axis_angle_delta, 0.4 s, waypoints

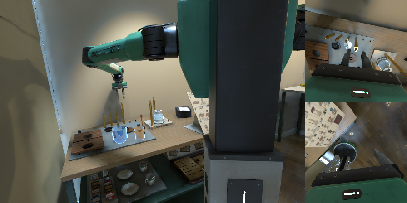R 480 -367 472, 0 0 -100, 0 -100 0, 110. L 600 624 233, 0 0 -100, 52 -86 0, 34. Base. Camera -578 164 461, 96 17 -22, 16 -98 -7

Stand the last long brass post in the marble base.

right rotation: 0.47 -0.88 0.03 0.1
left position: 0.0 -0.2 -9.7
base: 0.0 0.0 0.0
